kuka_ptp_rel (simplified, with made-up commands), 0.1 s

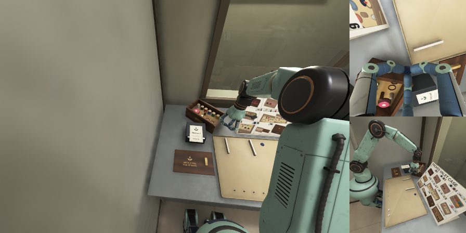R joints 9 30 90 6 59 -147, 498 -66 99, -10 8 -99, -69 71 13, 15, tips 0 -17 132, 13 7 133, -13 8 133. Torso joints 268. Base. Camera 51 217 665, 66 6 -75, 9 -100 0

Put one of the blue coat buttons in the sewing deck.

PTP_REL {A1 -1.87, A2 2.05, A3 -3.98, A4 0.25, A5 2.26, A6 -1.00}
GRIP(0.6)
